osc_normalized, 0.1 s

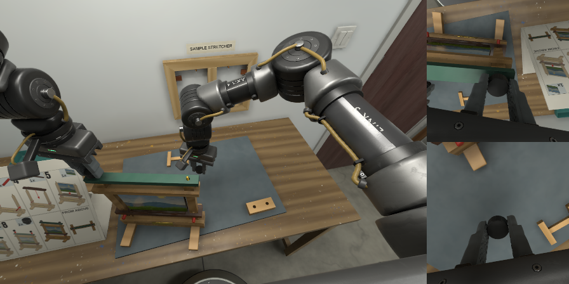R 496 -11 140, 1 2 -100, 42 91 3, 28. L 397 240 335, 1 0 -100, 30 95 0, 27. Base. Camera 128 -11 697, 66 -9 -75, -14 -99 0

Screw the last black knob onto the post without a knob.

[-0.035, 0.027, 0.140, 0.001, -0.003, 0.109, 0.58, 0.000, 0.000, 0.000, 0.000, 0.000, 0.000, 0.57, 0.000, 0.000, 0.000]
